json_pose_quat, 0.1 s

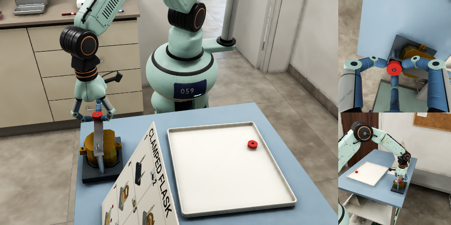R 372 -386 121, -2 4 -100, 98 -19 -3, 35, tips 0 -26 132, 22 13 132, -22 13 132. Base. Camera 1155 -324 693, -79 17 -59, 21 98 -1
{"arm": {"position": [0.372, -0.386, 0.121], "rotation": [0.022, -0.772, -0.635, -0.006], "gripper": 0.035, "thumb": [0.000, -0.026, 0.132], "index": [0.022, 0.013, 0.132], "middle": [-0.022, 0.013, 0.132]}, "base": [0.000, 0.000, 0.000]}

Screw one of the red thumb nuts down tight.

{"arm": {"position": [0.372, -0.385, 0.121], "rotation": [0.023, -0.585, -0.811, -0.001], "middle": [-0.021, 0.012, 0.133]}}
